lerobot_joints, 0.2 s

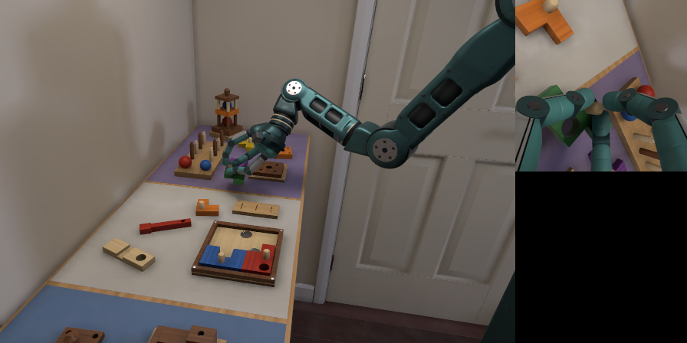R joints -19 23 87 45 -107 20, 517 303 78, 43 66 -62, 89 -20 40, 11, tips 0 -17 153, 9 5 150, -13 7 152. Torso joints 715. Base. Camera -198 695 477, 74 -49 -45, -54 -84 4
{"j1.pos": -18.7, "j2.pos": 23.2, "j3.pos": 87.3, "j4.pos": 45.5, "j5.pos": -106.5, "j6.pos": 20.1, "grip.pos": 8, "thumb_x.pos": 0.0, "thumb_y.pos": -16.6, "thumb_z.pos": 152.5, "index_x.pos": 9.3, "index_y.pos": 5.4, "index_z.pos": 150.0, "middle_x.pos": -12.7, "middle_y.pos": 7.3, "middle_z.pos": 151.8, "t1.pos": 714.6, "forward.pos": 0.0, "left.pos": 0.0, "turn_left.pos": 0.0}

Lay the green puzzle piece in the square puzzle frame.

{"j1.pos": -18.7, "j2.pos": 23.2, "j3.pos": 87.5, "j4.pos": 45.6, "j5.pos": -106.7, "j6.pos": 20.3, "grip.pos": 0, "thumb_x.pos": 0.0, "thumb_y.pos": -11.5, "thumb_z.pos": 150.3, "index_x.pos": 9.0, "index_y.pos": 5.2, "index_z.pos": 149.8, "middle_x.pos": -9.2, "middle_y.pos": 5.6, "middle_z.pos": 150.3, "t1.pos": 714.6, "forward.pos": 0.0, "left.pos": 0.0, "turn_left.pos": 0.0}
